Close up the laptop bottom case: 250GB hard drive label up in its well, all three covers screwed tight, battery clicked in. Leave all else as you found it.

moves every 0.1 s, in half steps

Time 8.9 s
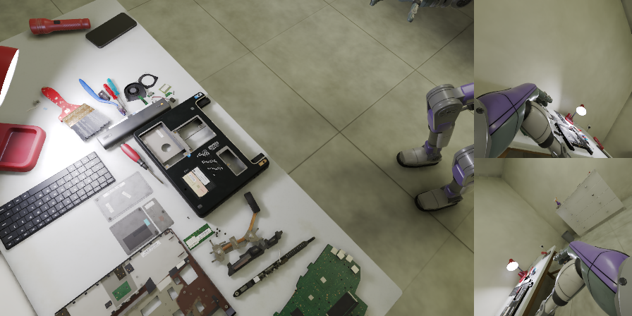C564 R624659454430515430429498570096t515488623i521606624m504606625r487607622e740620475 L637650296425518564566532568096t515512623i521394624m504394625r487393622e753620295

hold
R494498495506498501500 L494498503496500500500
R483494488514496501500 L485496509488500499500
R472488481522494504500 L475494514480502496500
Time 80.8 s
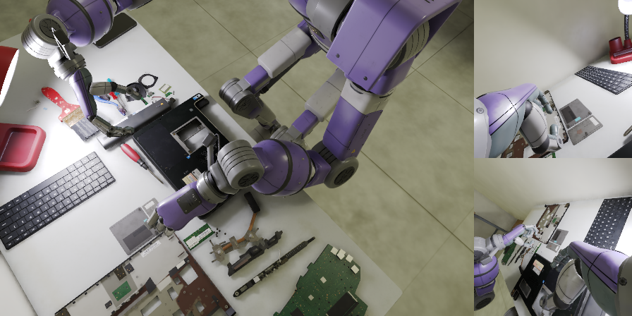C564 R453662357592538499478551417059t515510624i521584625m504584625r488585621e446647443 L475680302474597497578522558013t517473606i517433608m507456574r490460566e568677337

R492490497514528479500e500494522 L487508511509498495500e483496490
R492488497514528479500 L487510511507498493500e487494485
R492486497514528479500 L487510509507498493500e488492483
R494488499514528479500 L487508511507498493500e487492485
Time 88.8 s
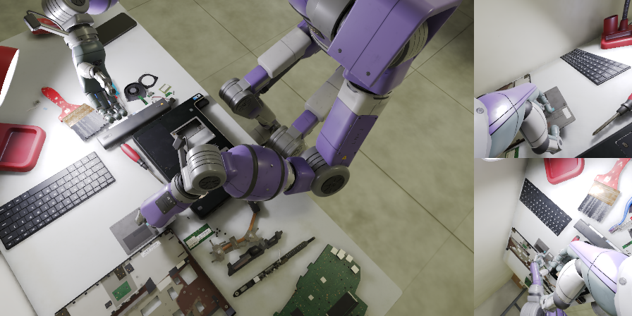C564 R446648352564497423483597482059t515510624i521584625m504584625r488585621e448639462 L468695311490598515578499563016t517475607i517432608m507455563r490457556e562674330

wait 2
Rt500499500i500501500m500499500
Rt500494501i499506501m500490498r500493499
Rt500487501i497514500m501468479r500474489
Rt500482500i495517499m502463461r502457466
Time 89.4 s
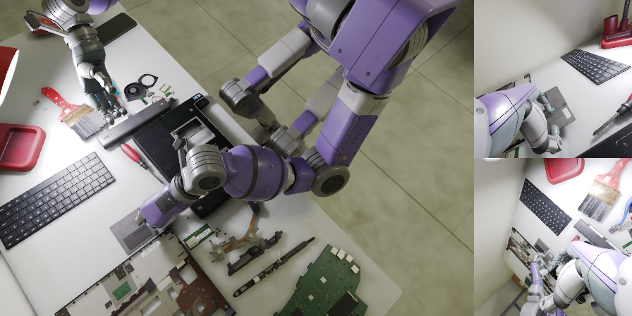C564 R446648352564497423483597482062t515503625i520592626m504569620r487574619e448639462 L468696311490598515578499563016t517475607i517432608m507455563r490457556e562674330

Rt500485498i495514497m502474456r503465451
Rt500491498i497507498r502484459
hold
Rm500500496r500500493
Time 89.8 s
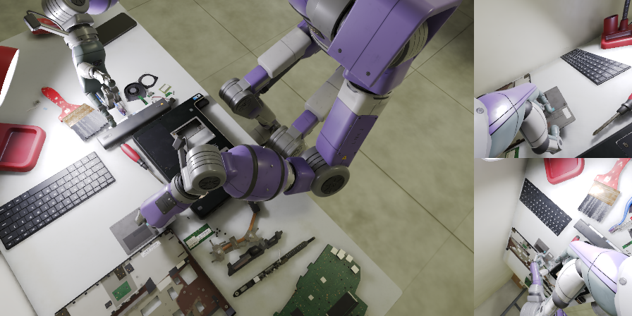C564 R446648352564497423483597482069t515489623i515603625m506544577r490540570e448639462 L468696311490598515578499563016t517475607i517432608m507455563r490457556e562674330

Rr500500498
hold
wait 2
Rt500502501i500499500 L500496500
R502500496t500511501i500494501 L500472500
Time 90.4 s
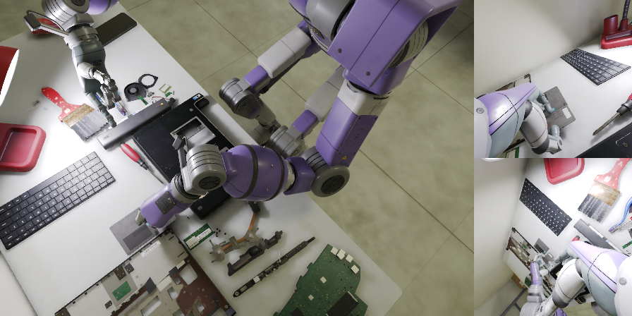C564 R446648352564497423483597482068t515489623i515601625m506544575r490540566e448639462 L468695311490598515578498563016t517475607i517432608m507455563r490457556e562674330

R507500495t500515501i500489501 L500448502502500504500
R509500491500502500500t500513500i500491500 L501442506509500515500
R511500489t500505500i500495498 L503448508515498528500
R511500487500502500500t500502500i500500499 L503456510517498532500
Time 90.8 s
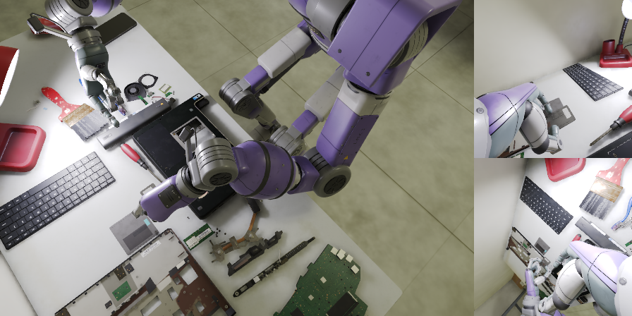C564 R448648350564497423482597482048t515503624i515590626m506544575r490540566e448640462 L468684312479596520577503564016t517475607i517432608m507455563r490457556e562674330

R509500487t500504500i500499500 L501464512517498534500
R511500489500502500500t500501499i500499499 L501470512517498534500
R511500489 L503472512519496534500
R511500489500502500500t500498500 L503472512519498534500
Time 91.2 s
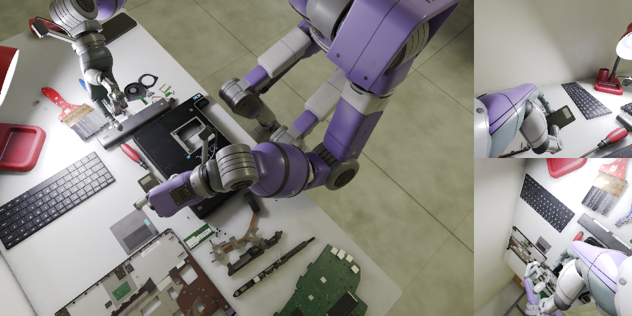C564 R450648347563497422482597482046t515505623i515589624m506544575r490540566e447641460 L467676316454583532573515567016t517475607i517432608m507455563r490457556e569677335

R511500487500502500500 L501476512519500532500
R511500487500502500500 L501476512519500532500
R511500489500502500500 L501474512519500532500
R511502489 L501474514521502532500
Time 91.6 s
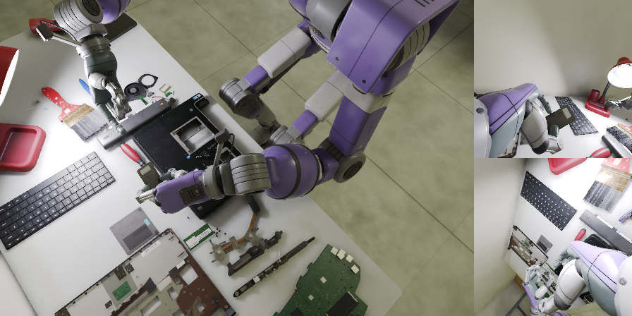C564 R452648345562497421482597482048t515504624i515589624m506544575r490540566e447642458 L467670318439567542570521569016t517475607i517432608m507455563r490457556e575679341

R511502489500502500500 L499474514523504532500
R509500489 L499474512523506530500
R511500487500502500500 L499474512523508528500
R511500487500502500500 L499476512523510526500
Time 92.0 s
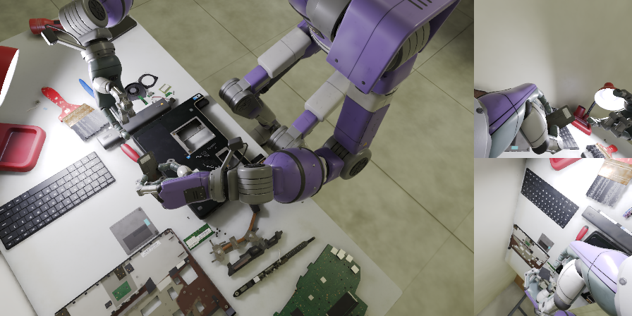C564 R455648342560497420482597483048t515504624i515589624m506544575r490540566e447643456 L466663322428541556568525569016t517475606i517432608m507455563r490457556e579679343

R511500489500502500500 L497474512523510526500
R511500489500502500500 L497474512525512527500
R511500489 L497474514526514525500
R509500487500502500500 L497474512524516524500
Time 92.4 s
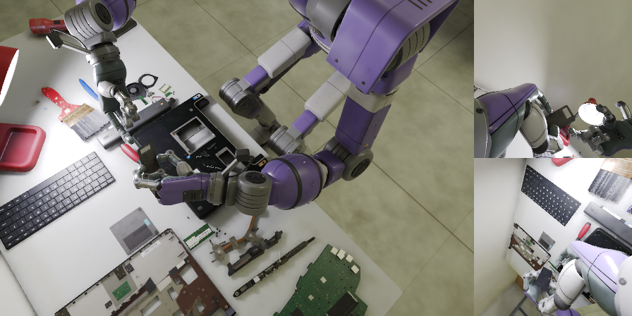C564 R457648340559497420481597483048t515504624i515589624m506544575r490540566e447644455 L466656325428516568569525568016t517475606i517432608m507455563r490457556e580679342

R509500487 L495474514524516524500
R511502489500502500500 L495474514524516524500e482502502
R511502489500502500500 L497474514524516522500e484500498
R509502491 L497478510522514520500e488500495
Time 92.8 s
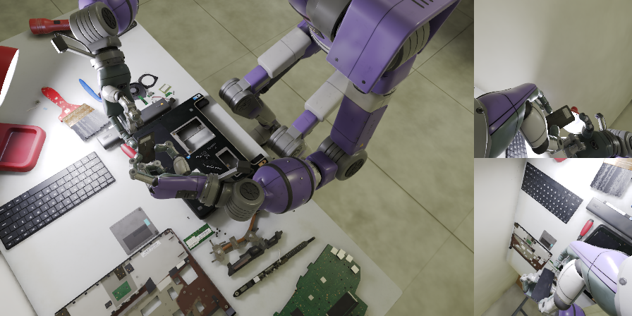C564 R459648337558497419481597483048t515504624i515589624m506544575r490540566e447645452 L465650328436492576573526564016t517475606i517432608m507455563r490457556e576679343

R507500493500502500500 L497484510517510516500e490500495
R504500496 L497492506509506509500e494500497
hold
L500498500502502500500
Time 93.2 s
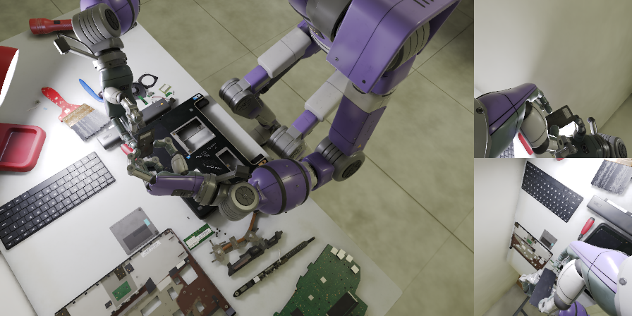C564 R460648336558497418481597483048t515504624i515589624m506544575r490540566e447646452 L465648329439484578573526563016t517475606i517432608m507455563r490457556e575679342

R500500500
L500500500
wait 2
R505500494502500500500
R511498487504502500500
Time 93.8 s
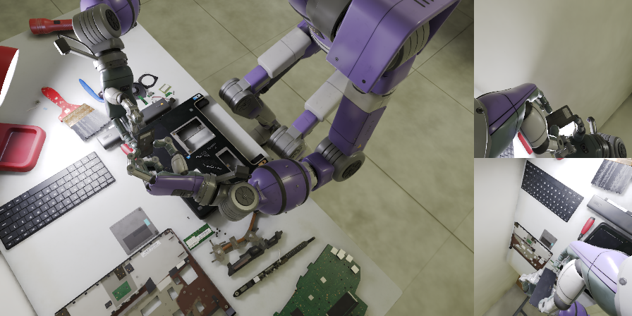C564 R461648335557498418481597484048t515504624i515589624m506544575r490540566e447646451 L465648329440484578574526562016t517475606i517432608m507455563r490457556e575679342

R516498482
R518498480502502498500
R516500482
R514500485
